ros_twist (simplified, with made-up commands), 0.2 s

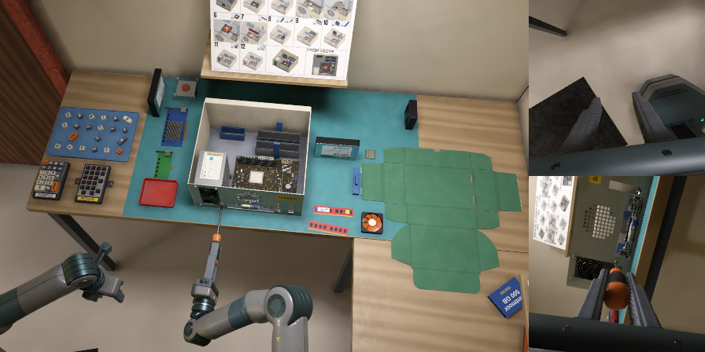R 693 46 895, 100 -5 0, 0 -6 -100, 29. L 500 318 961, 0 0 -100, -12 -99 0, 50. Base. Camera 206 -177 2401, 45 6 -89, 11 -99 -1

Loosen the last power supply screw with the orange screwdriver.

right_twist: {linear: {x: 0.007, y: 0.000, z: -0.004}, angular: {x: 2.10, y: 0.01, z: 0.00}}
right_gripper: {position: 0.020}
left_twist: {linear: {x: 0.000, y: 0.000, z: 0.000}, angular: {x: 0.00, y: 0.00, z: 0.00}}
left_gripper: {position: 0.050}
cmd_vel: {linear: {x: 0.000, y: 0.000}, angular: {z: 0.00}}
